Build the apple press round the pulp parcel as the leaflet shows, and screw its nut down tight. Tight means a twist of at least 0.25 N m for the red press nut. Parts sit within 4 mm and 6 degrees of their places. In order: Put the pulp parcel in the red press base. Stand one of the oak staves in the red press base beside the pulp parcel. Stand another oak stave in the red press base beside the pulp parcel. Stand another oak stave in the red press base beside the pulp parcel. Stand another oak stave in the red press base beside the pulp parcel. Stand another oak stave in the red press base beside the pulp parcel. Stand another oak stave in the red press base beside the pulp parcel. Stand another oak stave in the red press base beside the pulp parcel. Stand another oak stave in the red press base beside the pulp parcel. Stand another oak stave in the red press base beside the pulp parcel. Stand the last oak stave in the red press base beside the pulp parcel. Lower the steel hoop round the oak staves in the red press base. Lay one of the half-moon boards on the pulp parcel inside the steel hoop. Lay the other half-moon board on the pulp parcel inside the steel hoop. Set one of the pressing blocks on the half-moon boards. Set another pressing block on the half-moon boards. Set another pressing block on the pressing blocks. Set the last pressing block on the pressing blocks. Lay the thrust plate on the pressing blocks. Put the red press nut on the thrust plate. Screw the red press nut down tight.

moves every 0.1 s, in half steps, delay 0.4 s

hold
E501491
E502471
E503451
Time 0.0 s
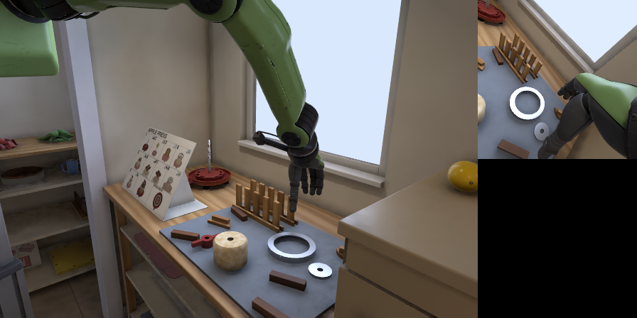C516 R539574423500600500547500588096t515488623i521606624m504606625r487607622e495470370

E504445
E503460
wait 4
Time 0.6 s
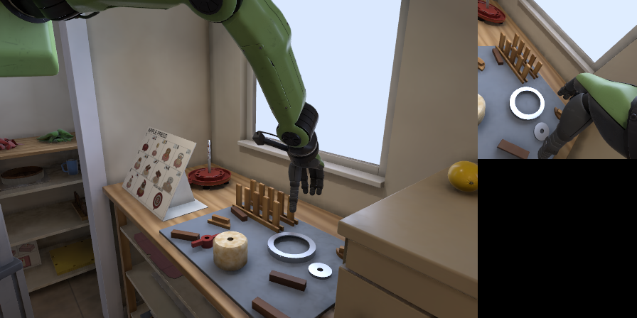C516 R539574423500600500547500588096t515488623i521606624m504606625r487607622e495470370

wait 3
Rr500498500
Ri501500500m501500500r500475500
Ri502500500m502500500r501445484
Ri502500500r502441459
Rr503462446
Rr502489464
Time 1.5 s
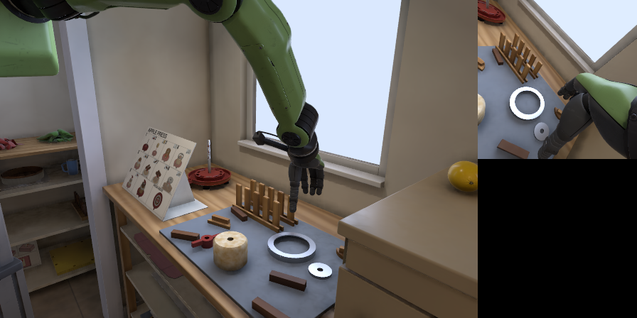C516 R539574423500600500547500588096t515488623i521606624m504606625r487606622e495470370

Rr501498484
Rr500500495
hold
R500508500e500508500
R500522500e500522500
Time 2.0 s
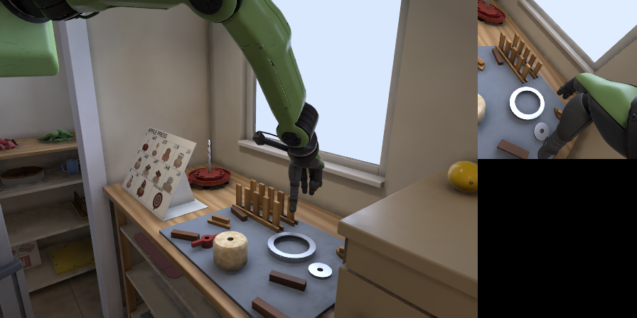C516 R539574423500600500547500588096t515488623i523606624m506606625r490541571e495470370

R500538500e500538500
R500548500e499546497
R502558501e496554494
R501556503e496552494
R501554503e497550496
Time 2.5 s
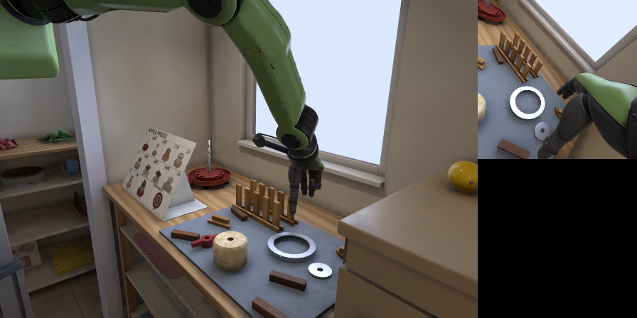C516 R539576423500600500547500588096t515488623i523606624m506606625r490541566e495472370

R503552504e499548497
R503554504e498548499
R503552504e500546500
R503554504e498546499
R503552504e500546500
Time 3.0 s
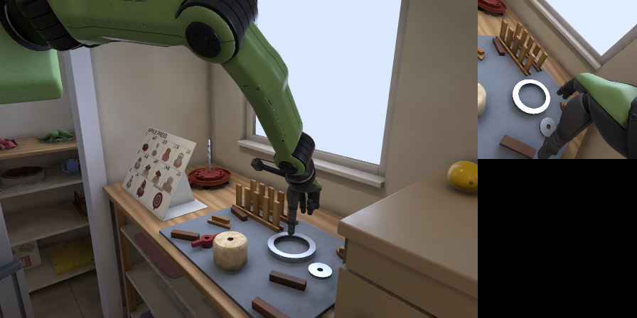C516 R538589422501600500548499588096t515488623i523606624m506606625r490541566e495485369

R503546504e501544503
R503536504e505536507
R503522504e504520506
hold
hold
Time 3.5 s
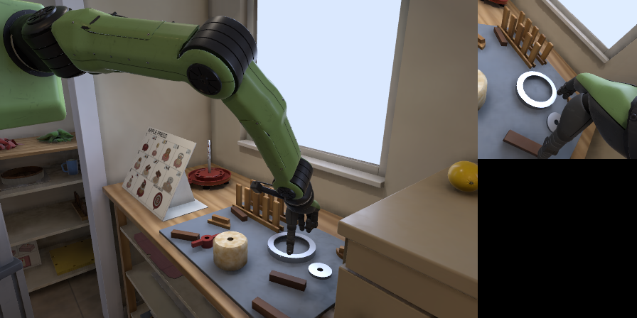C516 R538602422501600500548499588096t515488623i523606624m506606625r490541566e495497369

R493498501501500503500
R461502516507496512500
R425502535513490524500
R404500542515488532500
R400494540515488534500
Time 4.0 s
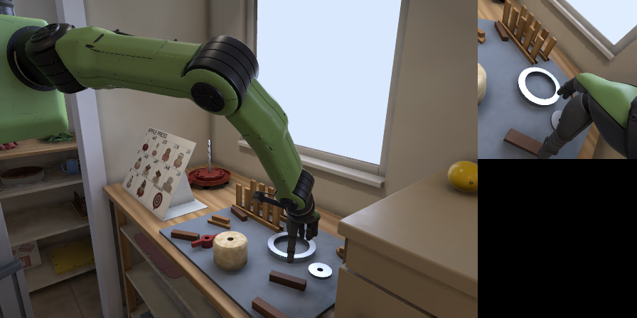C516 R539606423500600500547500588096t515488623i523606624m506606625r490541566e495502370

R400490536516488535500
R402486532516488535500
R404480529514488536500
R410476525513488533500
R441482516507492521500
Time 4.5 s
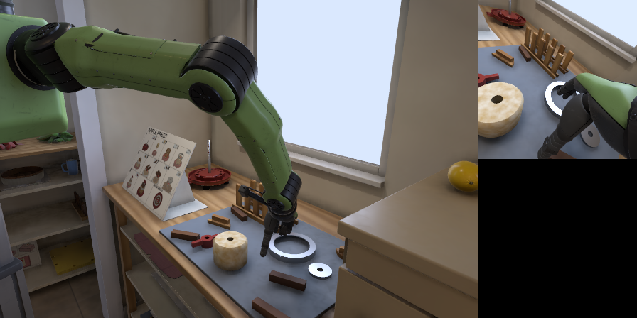C516 R520606431479597509541500591096t515488623i523606624m506606625r490541566e495502369

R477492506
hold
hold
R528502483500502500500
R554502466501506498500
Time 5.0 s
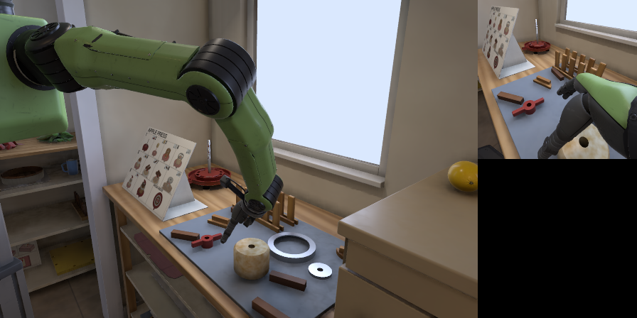C516 R497602438452586516532500595096t515488623i523606624m506606625r490541566e494503368

R569502456501508498500
R562500455500508500500
R539498470
R514498489
hold
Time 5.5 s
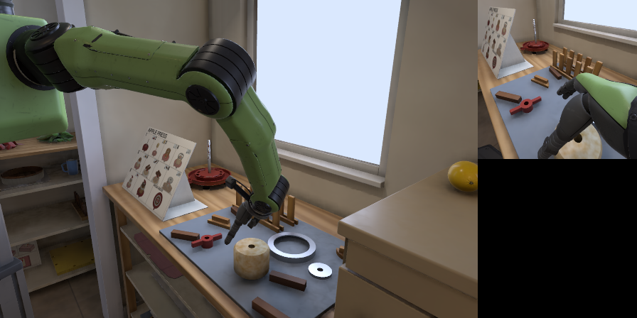C516 R502602435452586517533500594096t515488623i523606624m506606625r490541566e494504368

hold
R500514500500512500500
R500528500500526500500
R498534499500534500500
R498532499500534500500
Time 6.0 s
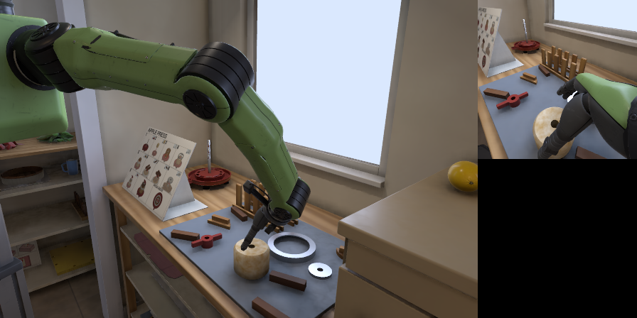C516 R511601429453586518536500593096t515488623i523606624m506606625r490541566e493505367

R499532497499532497500
R499532497499532497500
R498528499500528500500
R496524498500524500500
R498514499500514500500
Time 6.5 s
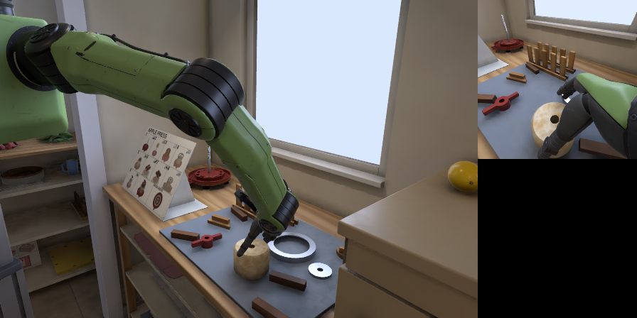C516 R511607429457586528555500584096t515488623i523606624m506606625r490541566e489511361

hold
R498504499500502500500t500508501i500492501m500492500
Rt500512501m500488500
R496502500t500499500i501493501
Ri501496500
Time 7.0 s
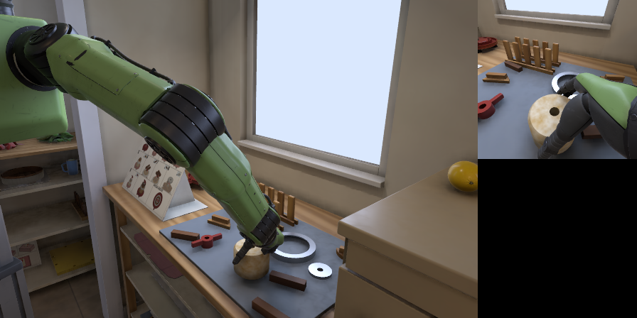C516 R511614429465587536572500570096t515488623i523606624m506606625r490541564e483518356

Rt499514502i500494501r500500501
Rt500529503i499490502m500492500r500500498
Rt501537501i499485501m500487499r500500497
Rt501532501i499482502m500485500r500500497
R500498500m500484499r500500497
